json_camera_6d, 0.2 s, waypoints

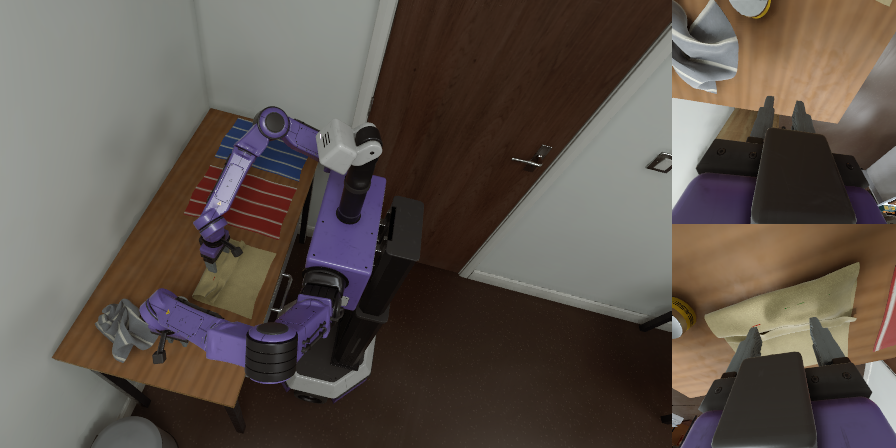R -383 115 1301, -13 56 82, 34 -75 57, 70. L -425 311 1079, -14 56 82, 97 25 -1, 29. Base. Camera 1365, 14 -56 -82
{"right": {"position": [-0.383, 0.115, 1.301], "rotation": [-0.932, -0.349, 0.093, 0.338, -0.750, 0.568], "gripper": 0.070}, "left": {"position": [-0.425, 0.311, 1.079], "rotation": [0.211, -0.788, 0.578, 0.967, 0.254, -0.008], "gripper": 0.029}, "base": [0.000, 0.000, 0.000]}

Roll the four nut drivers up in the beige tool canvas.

{"right": {"position": [-0.383, 0.115, 1.301], "rotation": [-0.932, -0.349, 0.092, 0.338, -0.750, 0.568], "gripper": 0.070}, "left": {"position": [-0.425, 0.311, 1.079], "rotation": [0.211, -0.788, 0.578, 0.967, 0.254, -0.007], "gripper": 0.029}, "base": [-0.011, 0.000, -0.015]}
